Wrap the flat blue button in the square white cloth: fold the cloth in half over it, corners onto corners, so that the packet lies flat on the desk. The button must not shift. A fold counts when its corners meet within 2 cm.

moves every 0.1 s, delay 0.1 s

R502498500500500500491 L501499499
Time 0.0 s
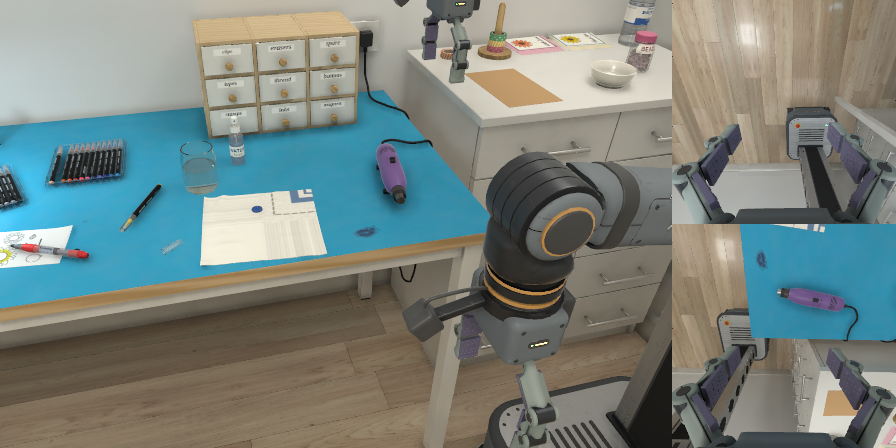C536 R548587485500600500475500597106e600500540 L540616336500600500475500597106e619564356

R499498501500500501500e511528502
R495497498
R492497493499501502500
R490497490499501502488
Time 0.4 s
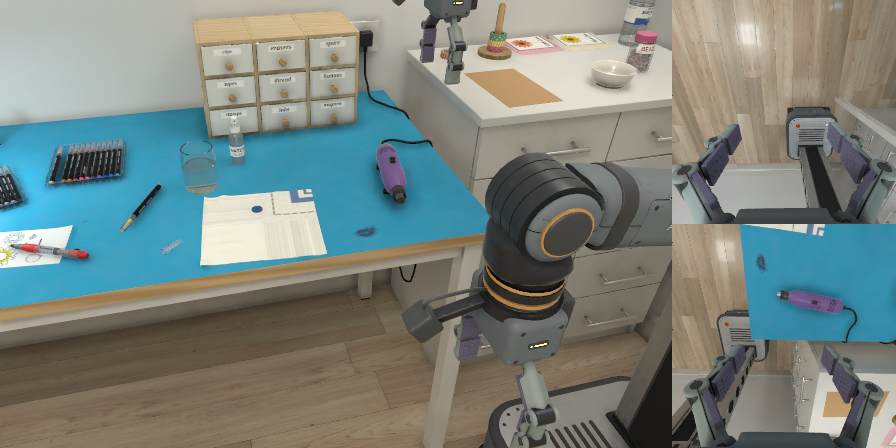C536 R546587484500600499475500597097e603510540 L540616336500600500475500597106e619564356

R481496485499501504500
R471494478498501505481 L501500499
R463492471497502506500
R459490467497502507484
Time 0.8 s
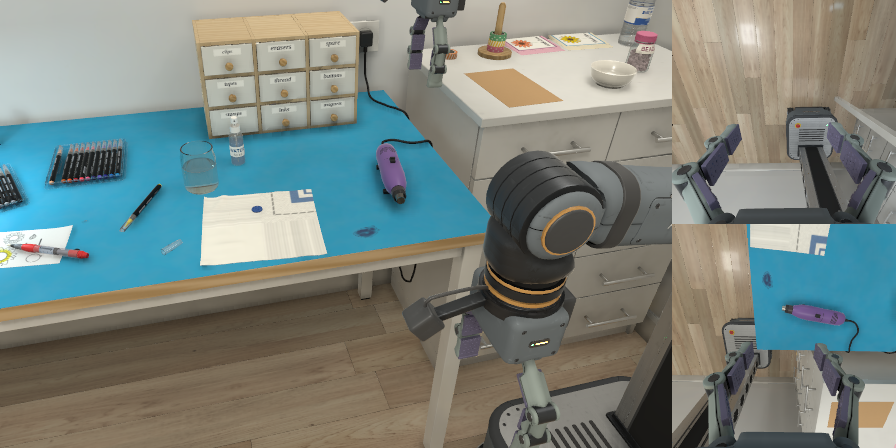C536 R538585478495600497477502597074e607540528 L540616336500600500475500597106e619564356

R457489466497503507500
R457488465498502507485
R457488466498502506500
R458488466498502505491
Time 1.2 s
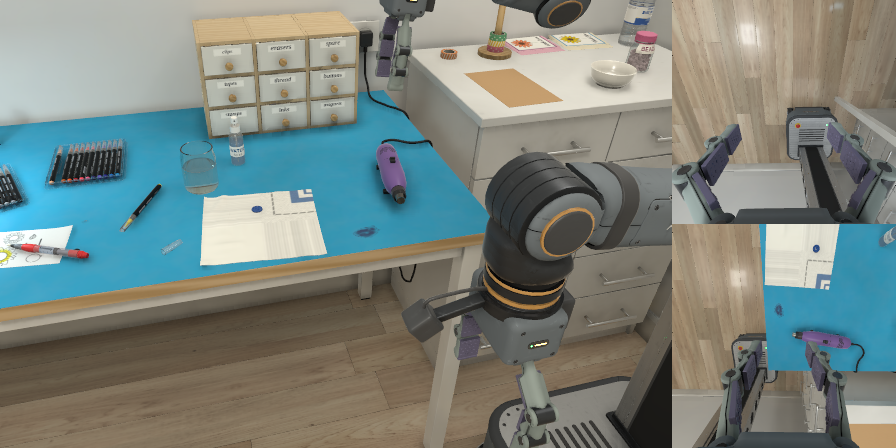C536 R522582466488599493479504598054e598559503 L540616336500600500475500597106e619564356

R457487466499503504500
R458487466
R459487466502503501500
R461487468504502499500
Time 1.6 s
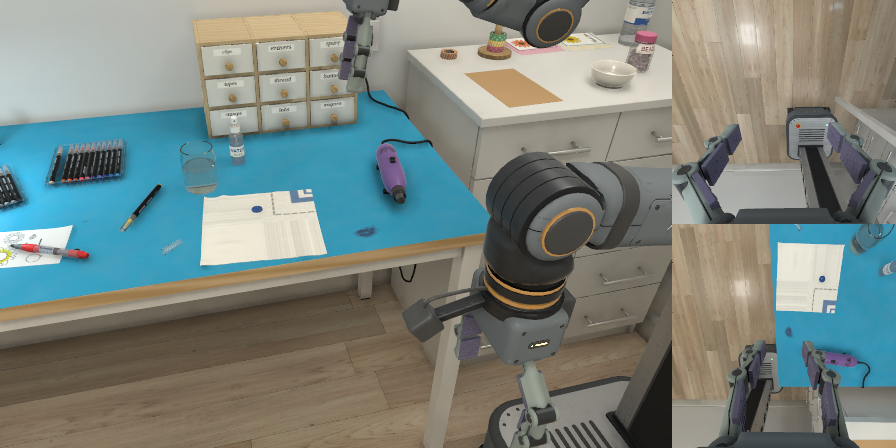C536 R506578454485598492482505598049e586561480 L540616336500600500475500597106e619565356

R468488473505502497500
R477490479504501497500
R487493488503501498500
hold
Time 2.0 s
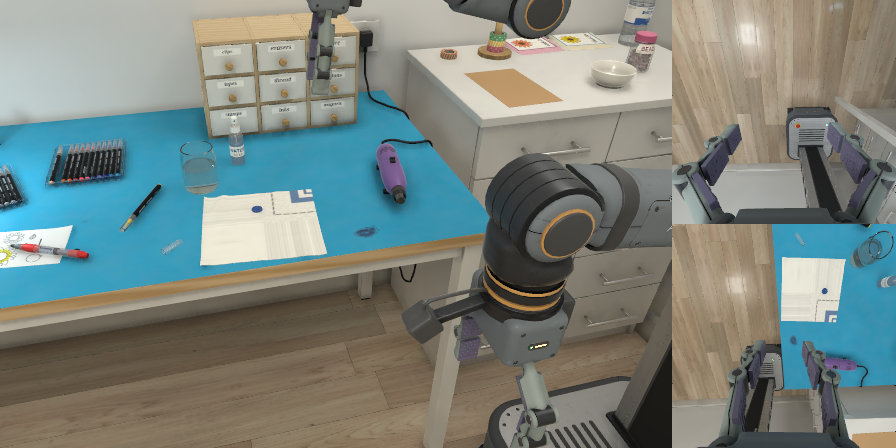C536 R495575445489599497484501599049e574552464 L540616336500600500475500597106e619565356

hold
hold
hold
hold
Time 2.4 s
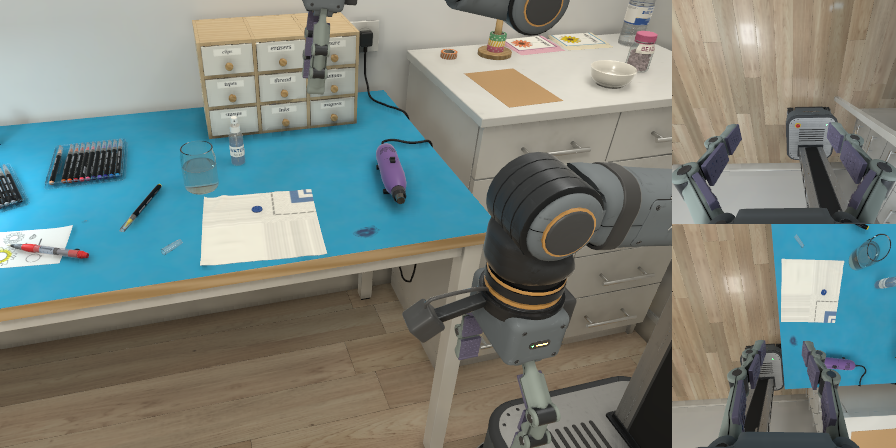C536 R494574444489599498484500599049e573551462 L540616336500600500475500597106e619565356

hold
hold
R502498501
hold
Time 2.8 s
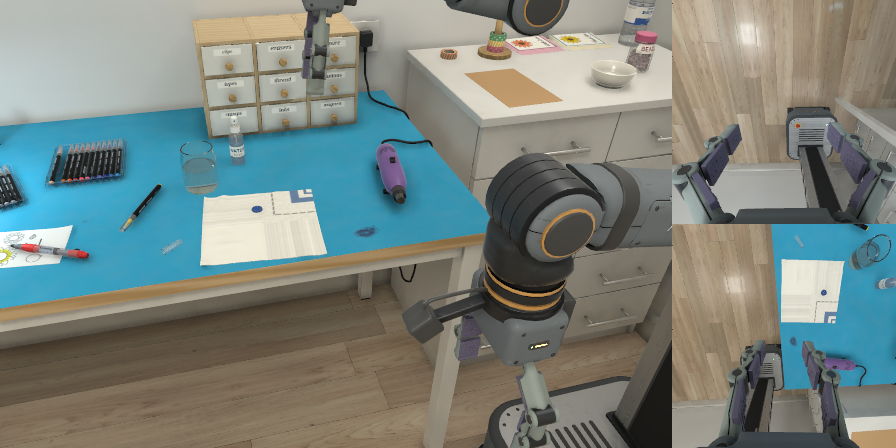C536 R494574444489599498484500599049e573551462 L540616336500600500475500597106e619565356

hold
hold
hold
R501501500 L501501500
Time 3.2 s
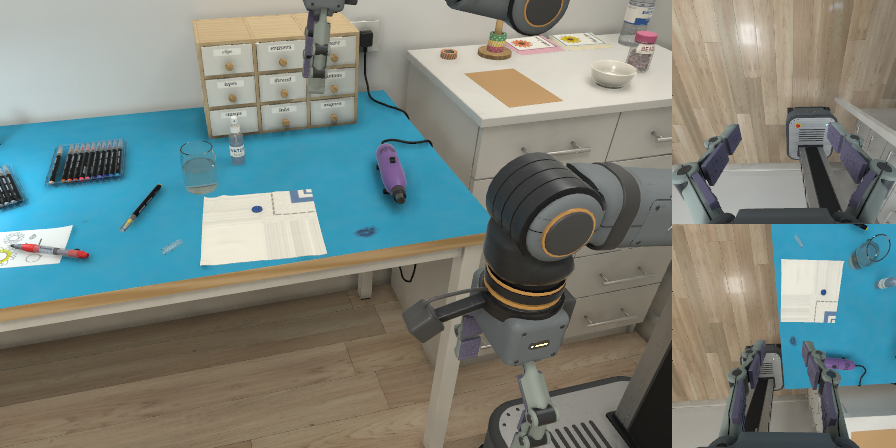C536 R494574444489599498484500599049e573551462 L540616336500600500475500597106e619565356

R501504500e498503499 L501504500e498504499
R502509500e498509499 L501509500e498510499
R502515500e498515499 L501515500e498516500
R501519500e498519499 L501520500e498520500
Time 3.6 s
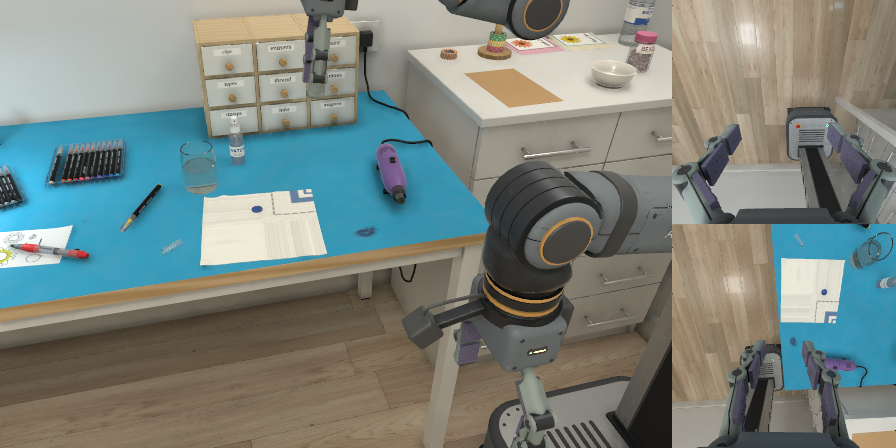C536 R494576444489599498484500599049e573552462 L540619336500600500475500597106e619566356

R501524500e499522499 L501524500e498523500
R501528500e500525499 L501528501e498524500
R501530500e500525499 L501529501e498524500
R501527500e499524499 L501527501e498524500
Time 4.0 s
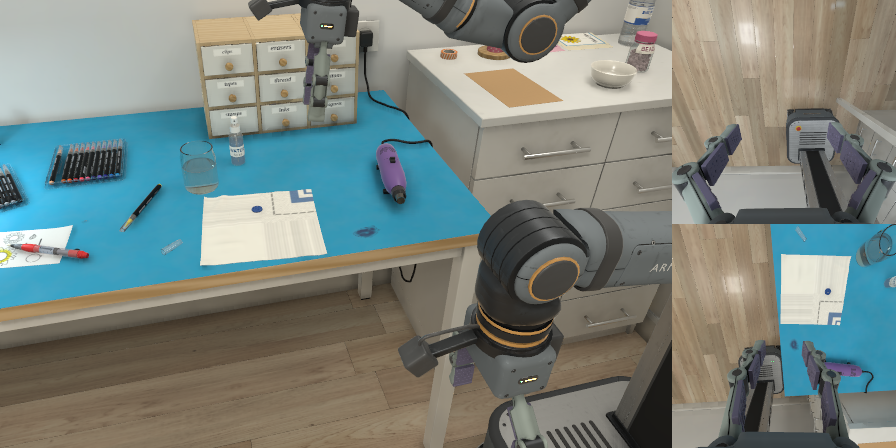C536 R494586444489599498484500599049e573561462 L540628336500600500475500597106e619574356

R502524500e499523499 L501524500e498524499
R502523500e498523499 L501523500e498524499
R502523500e499523499 L502523500e498524499
R501524500e499523499 L502524500e498524499
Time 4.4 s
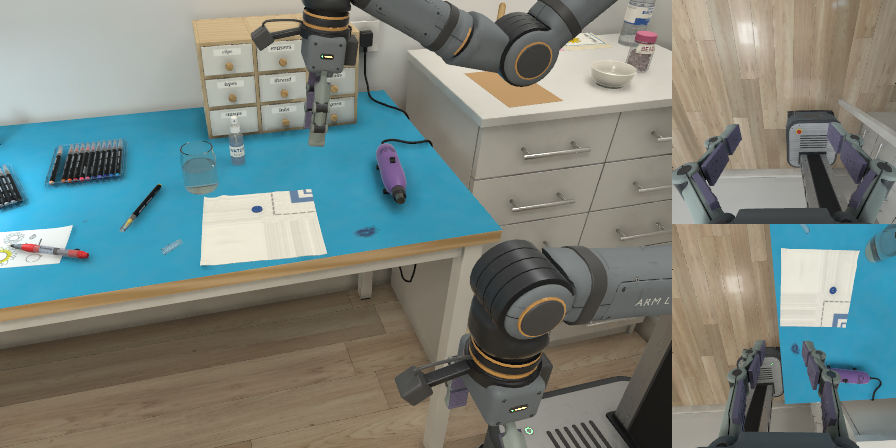C536 R494596444489599498484500599049e573570462 L540638336500600500475500597106e619583356

R501523501e498523499 L501523500e498524499
R501524501e498523499 L501524500e498524499
R501523501e498523499 L501523500e498524499
R501524500e499523499 L501524500e498524499
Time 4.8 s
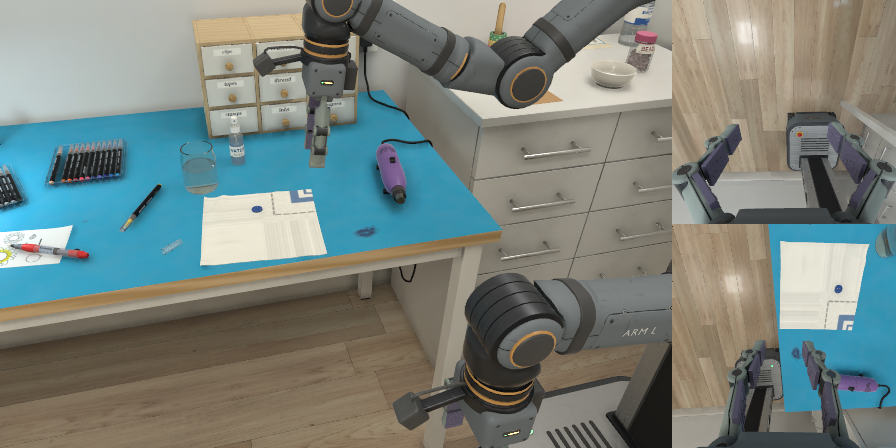C536 R494605444489599498484500599049e573579462 L540647336500600500475500597106e619593356

R501523500e498523499 L501523500e498524499
R501524500e499523499 L501524500e498524499
R501523500e498523499 L501523500e498524500
R502523500e499523499 L501524500e498524500
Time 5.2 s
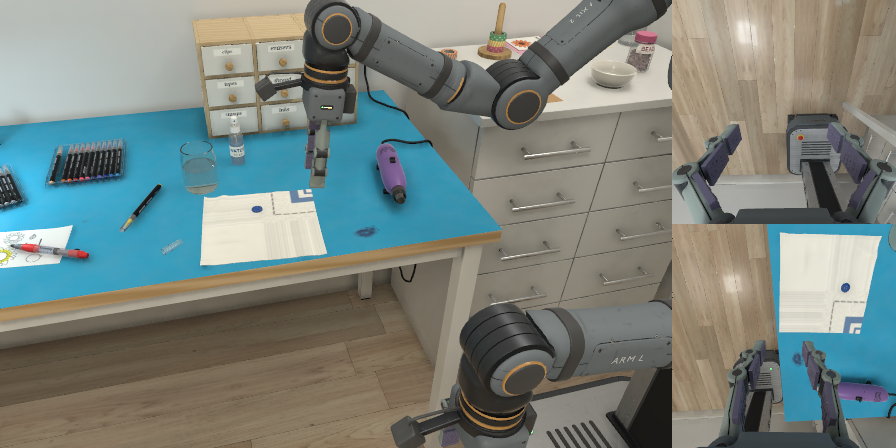C536 R494614444489599498484500599049e573588462 L540656336500600500475500597106e619602356

R502523500e499523499 L501523500e498524500
R501523500e499523499 L501523501e498523500
R501523500e498523499 L501523501e498523500
R501524500e499523499 L501524501e498523500
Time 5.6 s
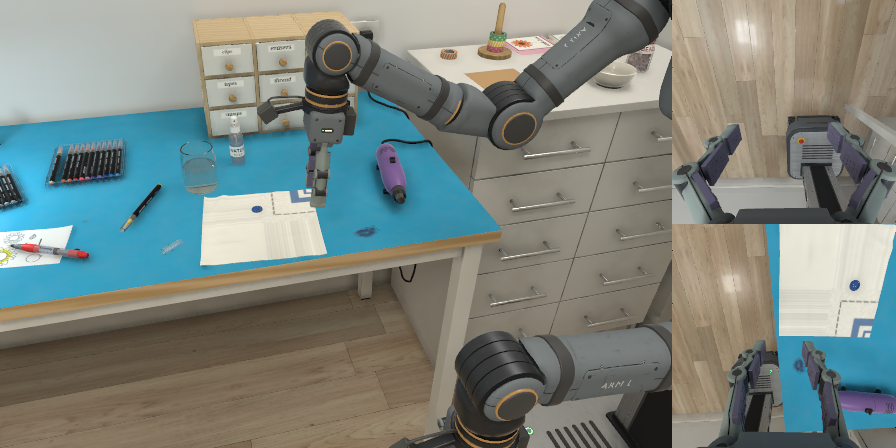C536 R494623444489599498484500599049e573597462 L540665336500600500475500597106e619611356

R501523500e499523499 L501523500e498523499
R501523500e499523499 L501523500e498523499
R501522501e498523499 L501522500e498523499
R501522501e498523500 L501522500e498523499
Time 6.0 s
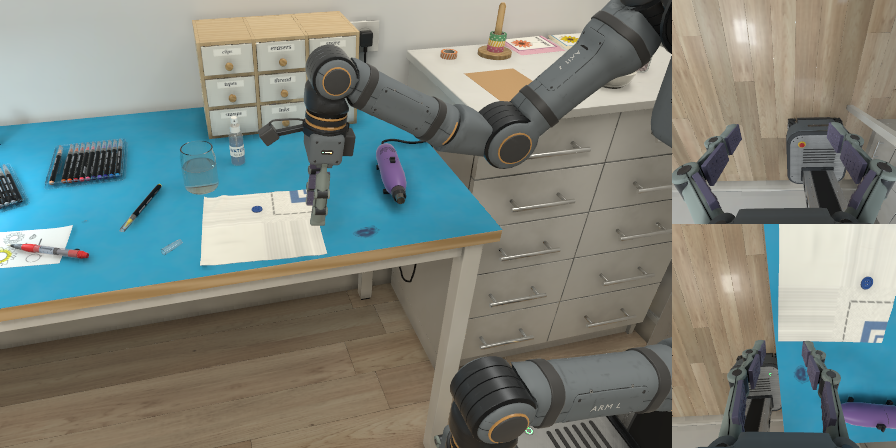C536 R494632444489599498484500599049e573606462 L540674336500600500475500597106e619620356

R501521501e498522499 L500521500e498523499
R501518500e497521499 L500519500e498523499
R501514500e497518499 L500514500e498520499
R501509500e498511499 L501509500e498513499
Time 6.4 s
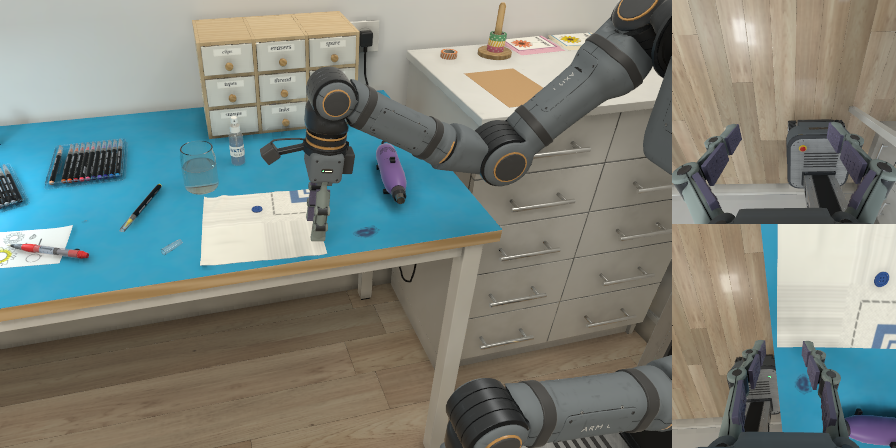C536 R494640444489599498484500599049e573615462 L540682336500600500475500597106e619628356

hold
hold
hold
hold
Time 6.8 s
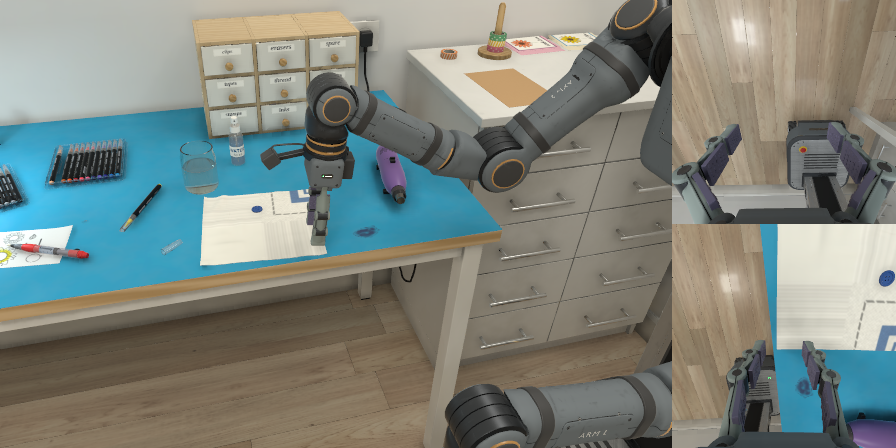C536 R494641444489599498484500599049e573618462 L540683336500600500475500597106e619632356

R501500500500500500471
R501503500
R500508499
R500515499
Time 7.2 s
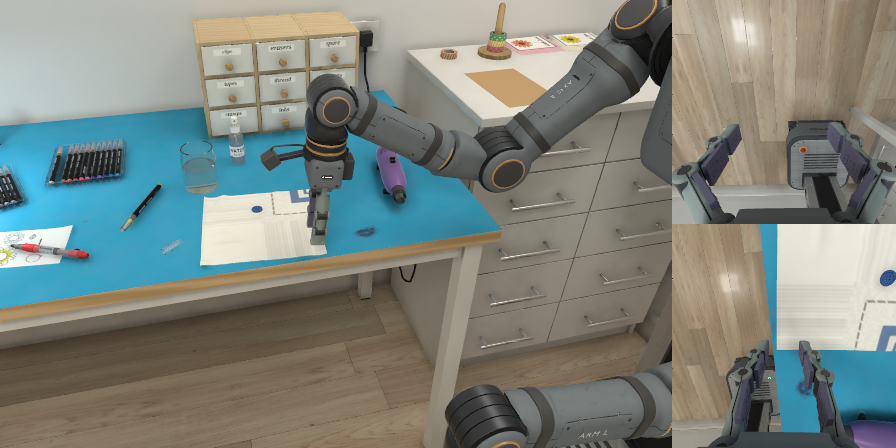C536 R494642444489599498484500599034e573618462 L540684336500600500475500597106e619632356

R499519499
R499520499
R500518499
R501513500
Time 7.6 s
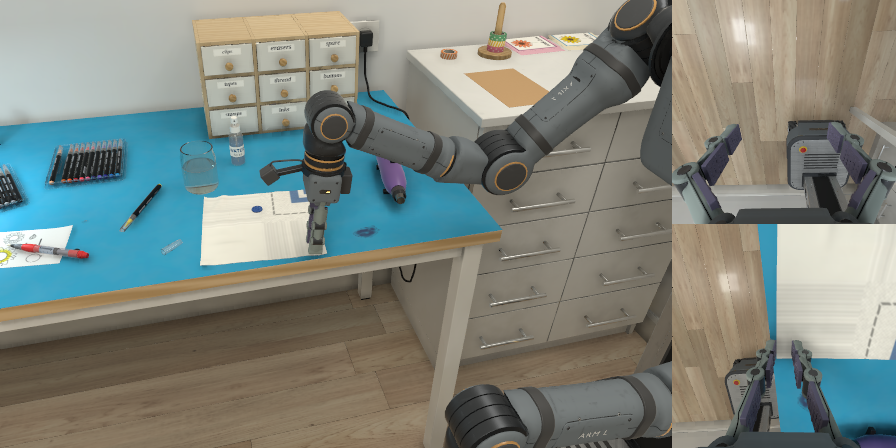C536 R493649444489599498484500599020e574619462 L540684336500600500475500597106e619632356

R501508500
hold
R501505500
hold
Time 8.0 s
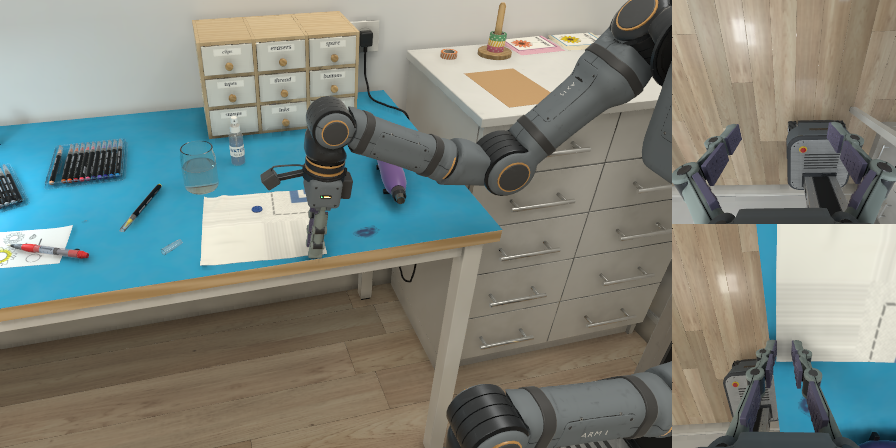C536 R493650444488599499484499599020e575620462 L541683336500600500475500597106e619632356

hold
hold
R501504500
R501503501
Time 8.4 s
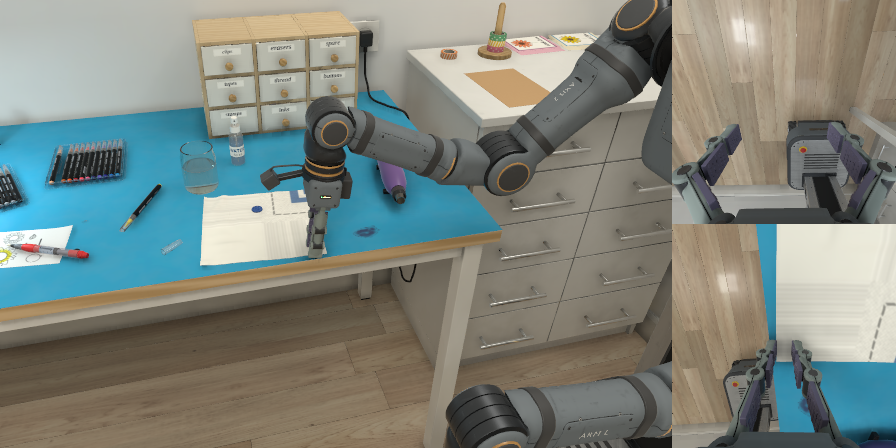C536 R493650444489599499484499599020e575620462 L540684336500600500475500597106e619632356

R501503502499500499490
R501503504
R501503505499500500490
R501502504499500500493
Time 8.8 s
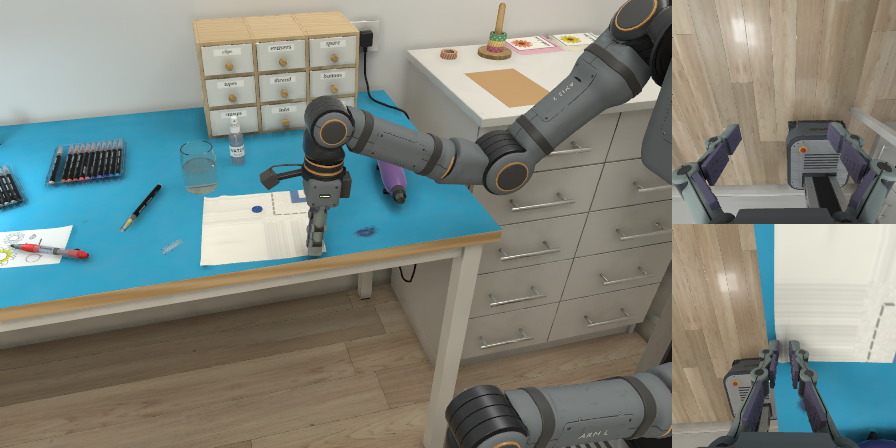C536 R493650445489599499484500599010e574620463 L540684336500600500475500597106e619632356

R501502504500500500495
R500502504
R500502505
hold
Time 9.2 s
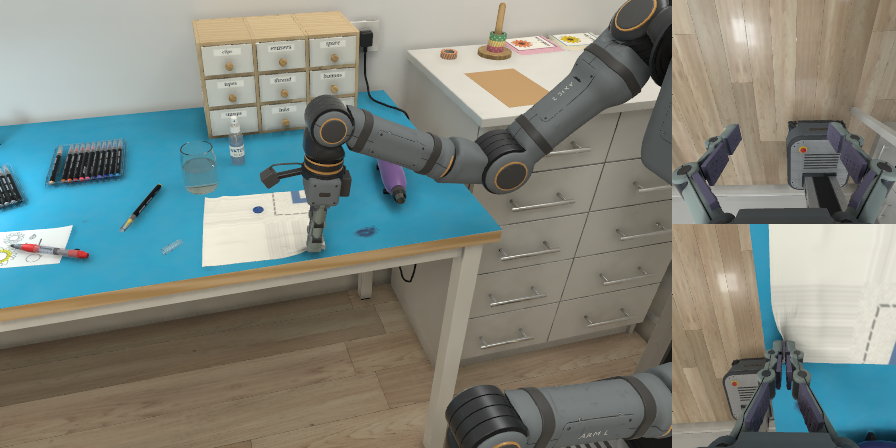C536 R493650446489599498484500599002e574620464 L540684336500600500475500597106e619632356

hold
hold
R501503501
hold
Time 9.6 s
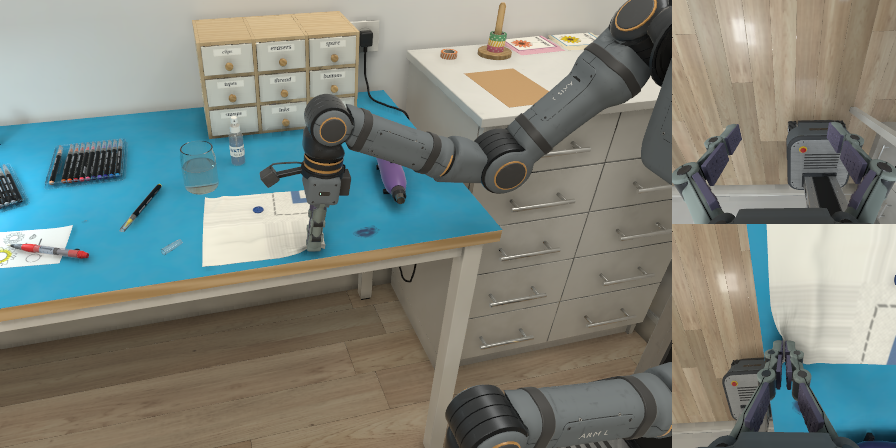C536 R493650446489599498484500599002e574620464 L540684336500600500475500597106e619632356

hold
R500492503
R500484507
R497475515
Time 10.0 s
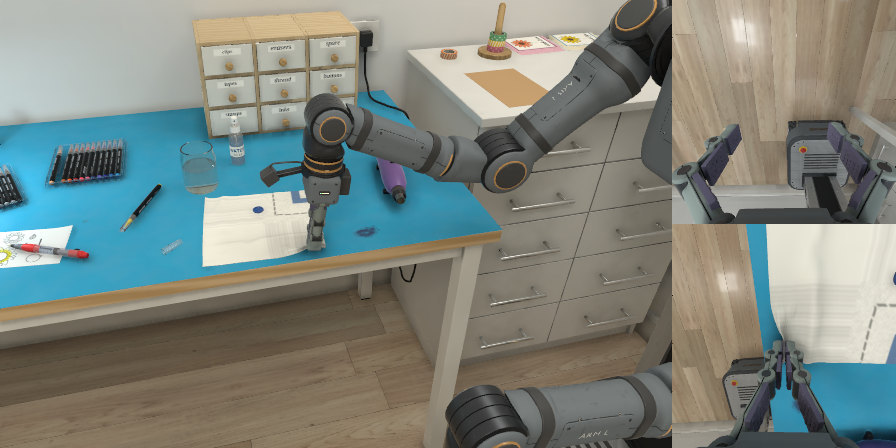C536 R493649447490599498484500599002e574620464 L540684336500600500475500597106e619632356

R495471523499501499500
R490472533
R486476541500500498500
R484484547
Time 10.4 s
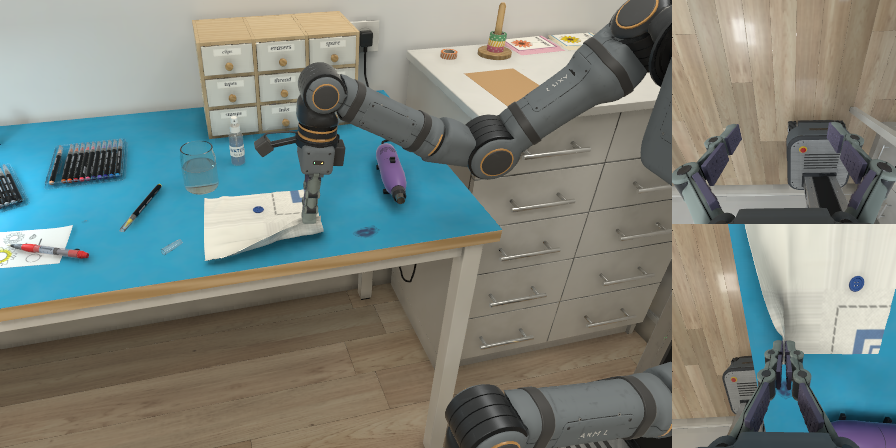C536 R490640456490599498485501599002e570616470 L540684336500600500475500597106e619632356

R484490549500500498500
R487498550500500498500
R491504550501500497500
R498512546501500497500
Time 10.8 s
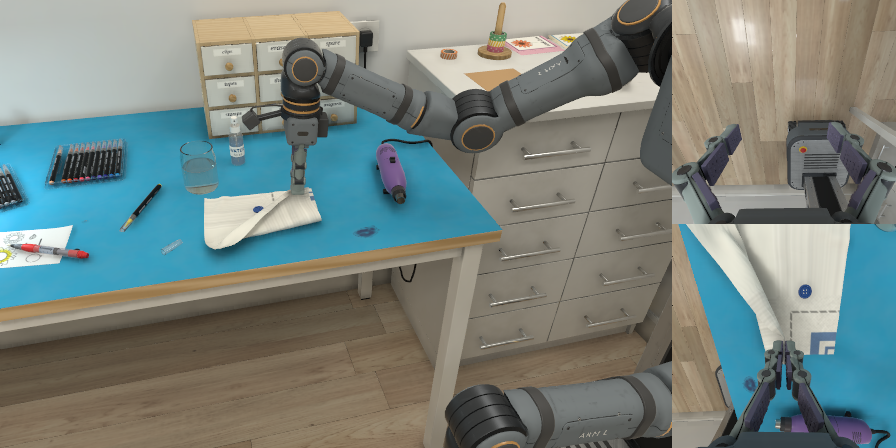C536 R484637474494600498484501599002e565608480 L540684336500600500475500597106e619632356

R505516540
R508518529501500498500
R508515519
R505509509
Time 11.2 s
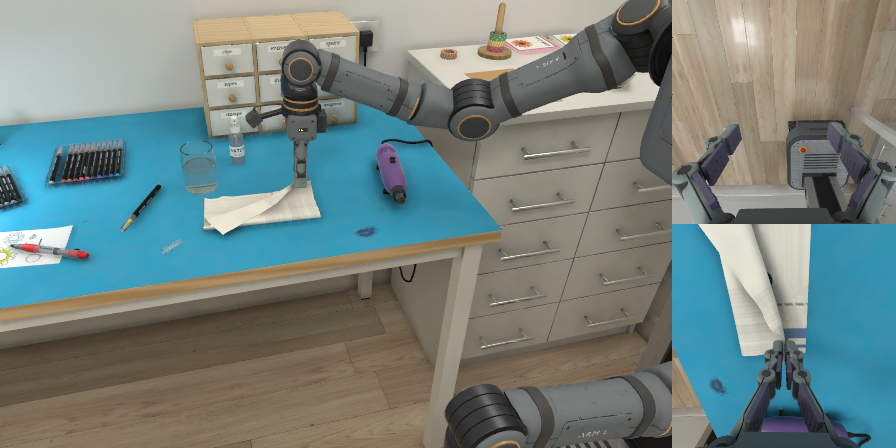C536 R485643488497600498484501599002e566607488 L540684336500600500475500597106e619632356

hold
hold
hold
hold
